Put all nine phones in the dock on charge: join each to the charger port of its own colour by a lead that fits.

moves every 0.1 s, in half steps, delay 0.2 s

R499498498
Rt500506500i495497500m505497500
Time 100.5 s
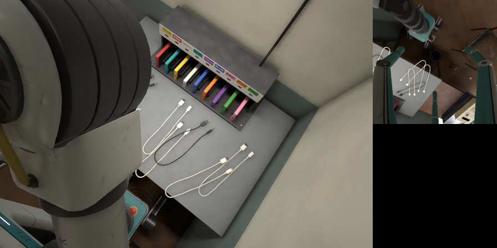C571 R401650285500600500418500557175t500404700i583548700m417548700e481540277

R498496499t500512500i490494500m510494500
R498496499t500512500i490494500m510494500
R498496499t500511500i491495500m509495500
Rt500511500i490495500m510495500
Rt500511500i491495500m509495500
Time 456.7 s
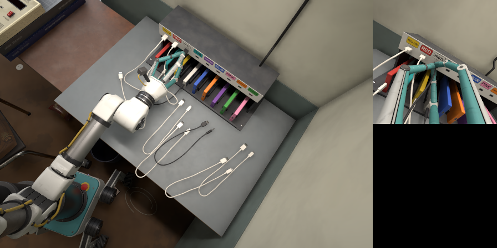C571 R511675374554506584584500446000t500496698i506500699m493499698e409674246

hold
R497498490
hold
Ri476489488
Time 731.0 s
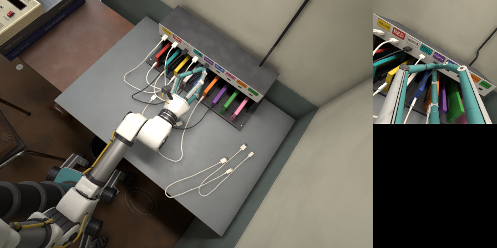C571 R529675359554507584584500446000t500495698i502502697m491503700e426675233

R494498495t500503498i496496497m511495494
Rt500491501i509504501m498503499
Rt500487502i514507502m493506500
R493496492t500487502i515508503m491506501
R493494492t500494501i508504502m494504501
R493490483t500499500i502501500
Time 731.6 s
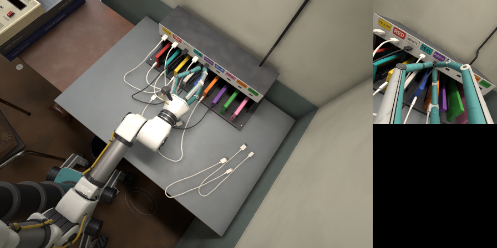C571 R529675359554507584584500446021t500482700i514509699m486508699e426675233

R491486476t500501500
R485480465t500501500
R478476454498500501500
R460472443484496503500e496490430
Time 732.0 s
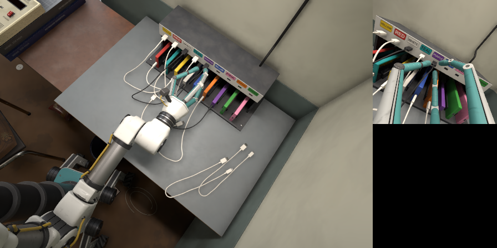C571 R528674355554507584584500446025t500481700i516509699m484510700e424675229

R438472433470492503500
R414478427461492501500
R395492427458492500500
R381508435458494498500
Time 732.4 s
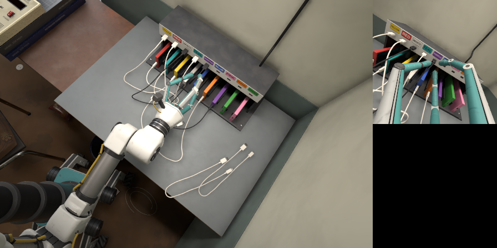C571 R519671346551518584586495449025t500481700i516509699m484510700e422673218

R377520442457494496500t500503500i498499500m503498500
R380530452455492496500t500504499i496498499m504497499e440480459
R386538460454490499500t500510497i489493496m512493496e459482466
R399544469452488501500t500501500i499499500m502499500e486490479
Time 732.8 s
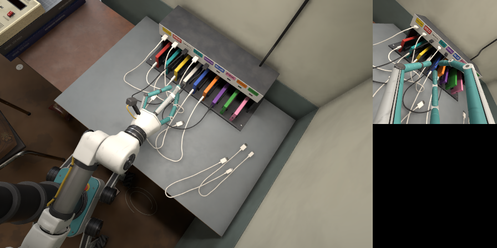C571 R503674337549535580587484454022t500483700i515509699m485509700e414670211

R414546477451486504500t500506499i493496498m507496498
R431544485452484506500t500496501i504503502m495503502
R443544490452482508500t500497501
R452542493453482510500i505503502
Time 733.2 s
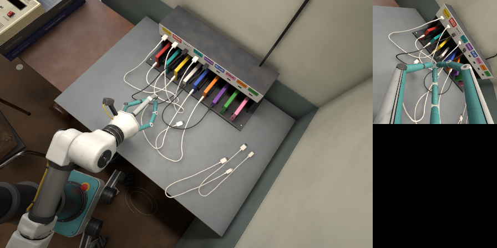C571 R485684332543558570590473467006t500489698i508505697m493504698e409669208

R460540497453482512500
R466538499453480512500t500499500
R473536502456480513500
R482530501460482512500
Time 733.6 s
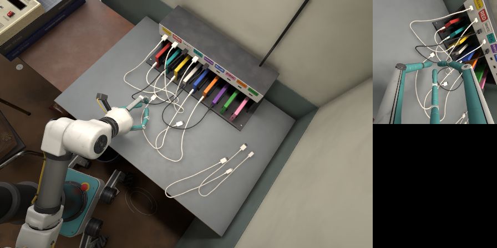C571 R478692330532576557595472483017t500485699i513508699m487507699e418672214

R486524502466486512500e558512562
R490518503474488510500
R492514502479492508500
R494508502487494504500
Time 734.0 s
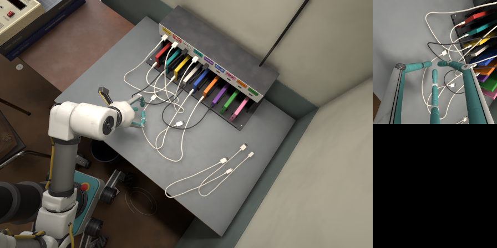C571 R475697330523587543597477496017t500484699i513508699m487507699e427674224

R496504501490496503500
hold
R496500499
hold
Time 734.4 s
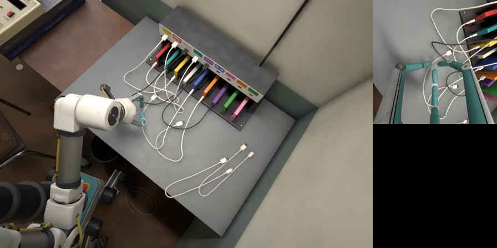C571 R474699330519591538598479500017t500484699i513508699m487507699e430675228

hold
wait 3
R508510514500496500500t500501500i498499500m502499500
R516524527498494501500t500505498i494496498m506496498
R518536532494494502500t500501500i499499500m501499500
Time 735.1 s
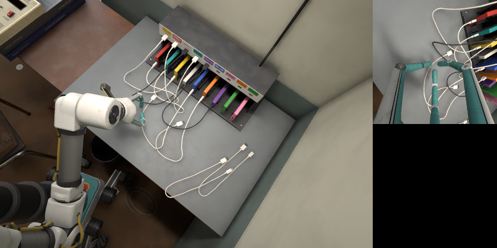C571 R474700330519591537598479501017t500485699i513507699m488507699e430675228

R514542525491496505500t500504499i495497498m505497498
R507536517t500499501i503502501m497502501
R503530510492500502500
R501520504494500502500
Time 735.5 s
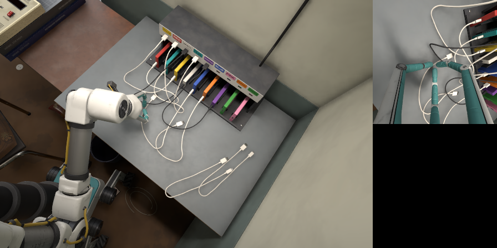C571 R477705334517592535598481504007t500488698i508505698m492504698e433675232

R499512502494500502500t500502501i499499501m501499501
Rt500504500i497498500m503498500
R497502497t500505500i496498500m504498500
Rt500505500i495498500m504498500
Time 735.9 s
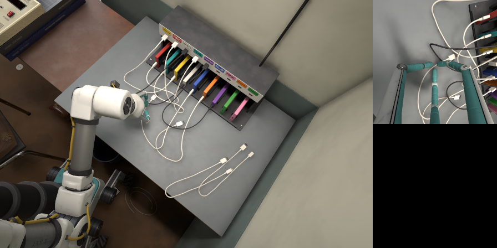C571 R477709335515594532598482505009t500489700i510506700m490505699e434675234

R496502495t500504500i496498500m504498500
Rt500504500i496497500m504498500
Rt500505500i496497500m504497500
Ri495497500m504497500
